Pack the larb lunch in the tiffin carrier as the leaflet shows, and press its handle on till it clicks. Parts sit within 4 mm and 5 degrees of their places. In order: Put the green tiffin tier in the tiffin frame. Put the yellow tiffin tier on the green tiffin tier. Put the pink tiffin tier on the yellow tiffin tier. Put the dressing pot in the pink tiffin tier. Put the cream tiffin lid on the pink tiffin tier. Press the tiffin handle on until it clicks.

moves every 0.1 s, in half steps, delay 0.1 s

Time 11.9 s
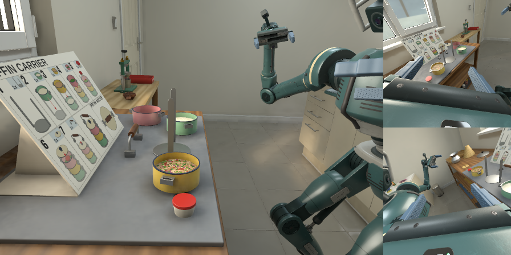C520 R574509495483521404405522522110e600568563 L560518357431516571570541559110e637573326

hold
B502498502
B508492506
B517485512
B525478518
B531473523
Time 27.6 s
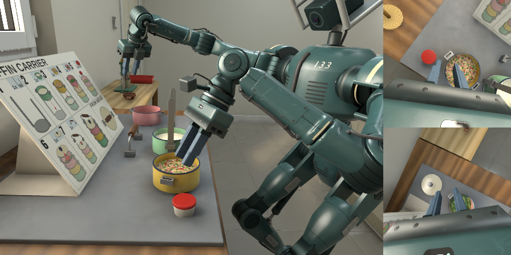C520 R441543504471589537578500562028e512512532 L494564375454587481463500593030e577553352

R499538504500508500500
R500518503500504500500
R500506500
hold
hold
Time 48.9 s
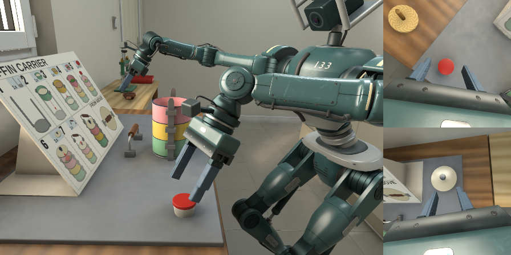C520 R433557506445583489481501598045e520527559 L495571360455587479457499590075e589524342

L500508500497502500500
L499518499497502500497
L499532499
L499540499500500500497
L500536500
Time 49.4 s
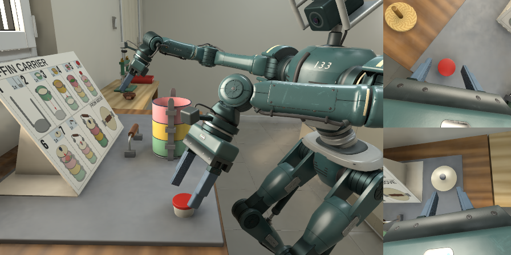C520 R433557506445583489481500598045e521527559 L495576359455586478458501591069e589525342

L500526500500500500497
L500514500
L500506500500500500497
hold
L500498500500500500497
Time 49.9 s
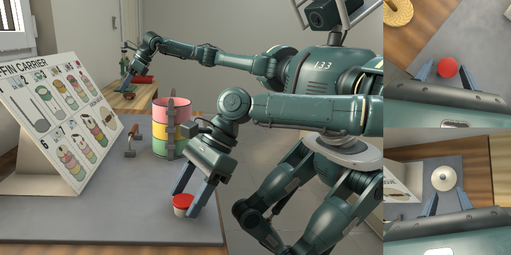C520 R433557506445583489481500598045e521527559 L495581359455586478457501590063e588528342

hold
L500498500500500500497
hold
L500500500500500500497
hold
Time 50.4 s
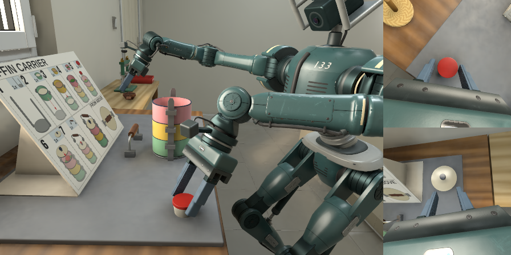C520 R433557506445583489481500598045e521527559 L495580359455586478457501591054e588528342

L500500500500500500497
hold
L500500500500500500497
hold
L500500500500500500497
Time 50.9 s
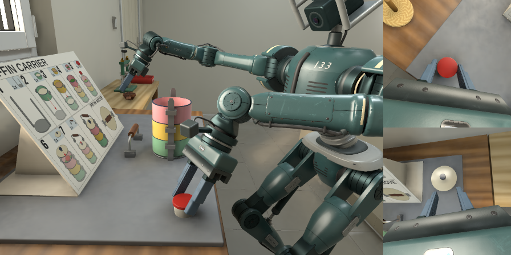C520 R433557506445583489481500598045e521527559 L495580359455586478458501591048e588528342

hold
L500500500500500500497
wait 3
L500488500
L500474500
L497448508500502500500
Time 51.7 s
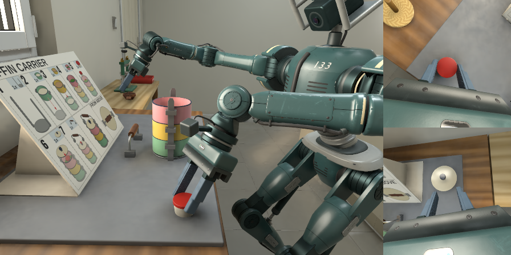C520 R433557506445583489481500598045e521527559 L494579359455586478458501591046e588528342

L493428518500504500500
L488410537500510500500
L488408551500514500500e481456518
L489412564500514500500
L491416571500514500500
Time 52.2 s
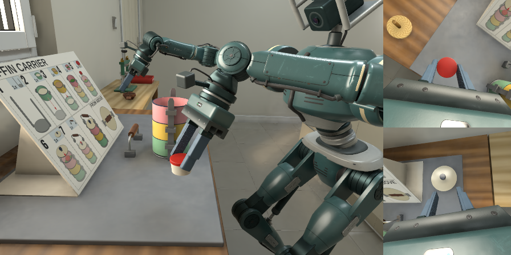C520 R433557506445583489481500598045e521527559 L492559368453586482464501593046e586520344

L491422576500516500500
L492424581500514500500
L491430585500514500500
L489434589500514500500
L486440592501516499500
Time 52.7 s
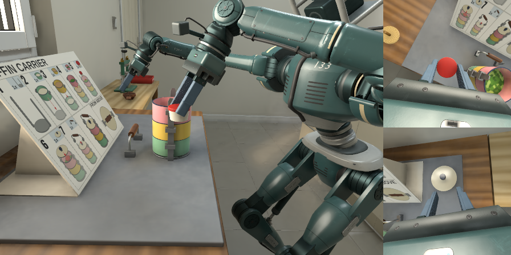C520 R433557506445583489481500598045e521527559 L490539389451586488477501597046e578510352

L486446595501516499500
L483458600500516500500
L483474603500518500500
L486496600501518501500
L492518592501514501500e473496544
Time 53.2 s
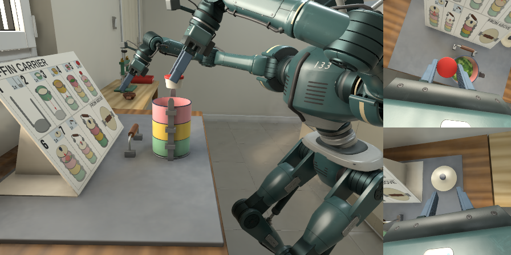C520 R433557506445583489481500598045e521527559 L486528415451587496492501600046e567503367

L496542574500510500500
L498552555500506500500
L498546533
L498530518
L498514510
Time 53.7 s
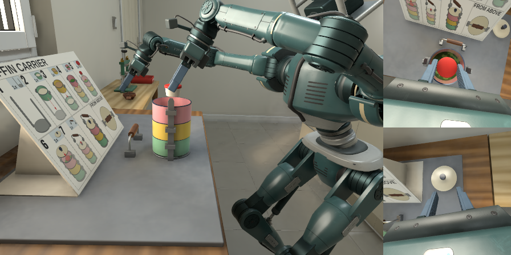C520 R433557506445583489481500598045e521527559 L485538430450587499498500600046e561505375

L499506504
hold
L500502500
hold
hold
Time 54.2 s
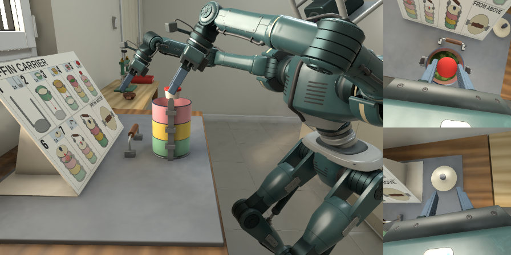C520 R433557506445583489481500598045e521527559 L485540431450587499498500600046e561506375

hold
L499508499500502500500
L499520499
L499536499
L499544499
L500542500
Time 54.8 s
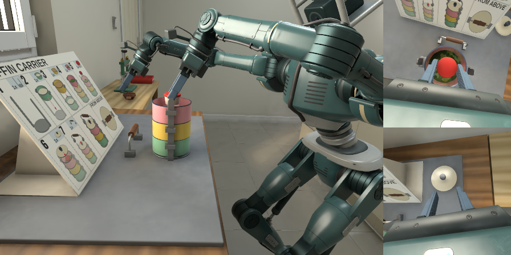C520 R433557506445583489481500598045e521527559 L485545430450587499499500600046e560508374

L500534500
L500524500
L500518500500500503509
hold
L500502500500500500500
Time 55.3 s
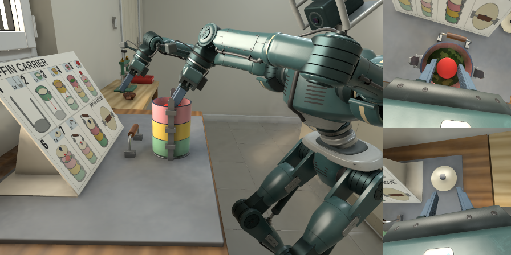C520 R433557506445583489481500598045e521527559 L485552430449586499499500600055e560512373

hold
hold
hold
R487502496 L500488500
R470508490 L500472500
R446520480 L500444500
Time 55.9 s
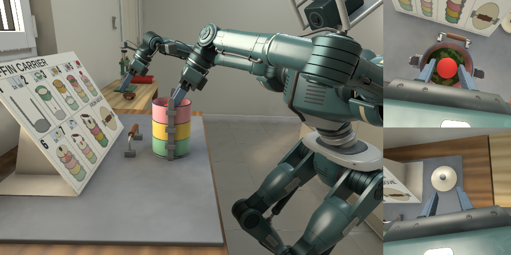C520 R432557506445583489481500598045e520527558 L485552430450586499499500600055e560511373

R428532475 L501420496
R427548474501502501500 L504404482
R439556478 L510406465
R465552487 L516420439
R484536496 L522440420
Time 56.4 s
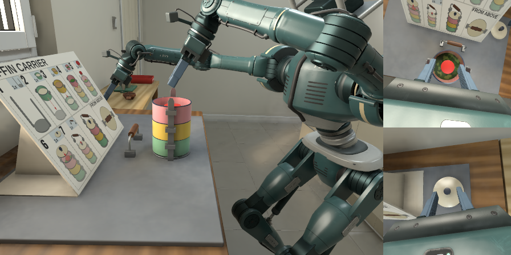C520 R417567500445583490482500598045e512530542 L486532427450586499499500600055e563503374

R494518500 L527466404
R497508500 L530484396
L530502393
L530510393
L528516400e556518443
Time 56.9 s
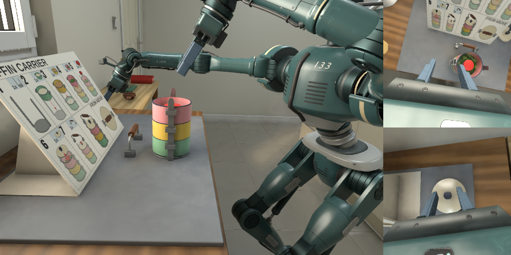C520 R414572499445583490482500598045e511532540 L493523402449586499499500600055e575503358

L525516411
L518514435
L510510459
L503504483
L501502496
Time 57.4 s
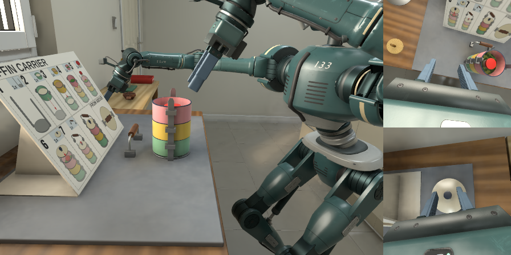C520 R414572499445583490482500598045e512532540 L498527382450586499499500600055e586508347

hold
hold
R501508499
R503518497500500500494
R503532497
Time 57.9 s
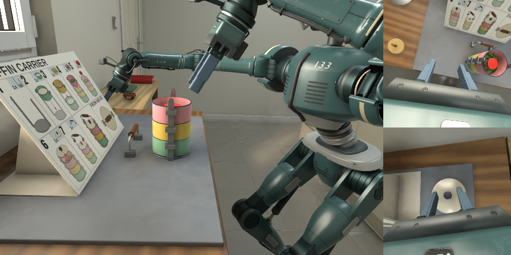C520 R415572499445583490482500598045e512532540 L498527382450586499499500600055e586508347

R500538497500500500494
R500536500
R500526500
R500512500
hold
